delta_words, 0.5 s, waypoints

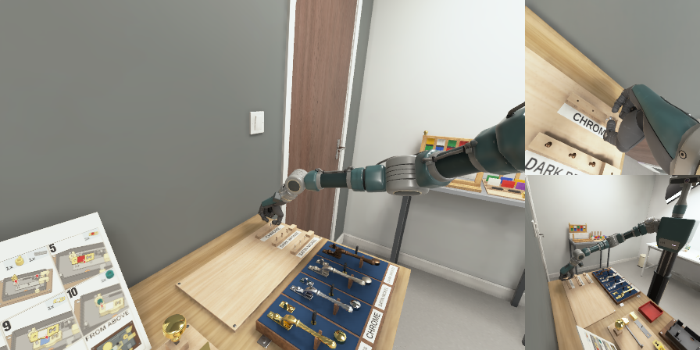R 39 463 830, 4 100 4, -80 1 60, 6, tips 17 31 106, 18 62 108, 6 43 74, -10 40 66, -22 39 59. Base. Camera 484, 0 30 95, 100 -1 0

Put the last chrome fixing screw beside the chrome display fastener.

R down 4 away 1 tipaway 0 close 6t500505500i500495500m500500500r500500500l500500500
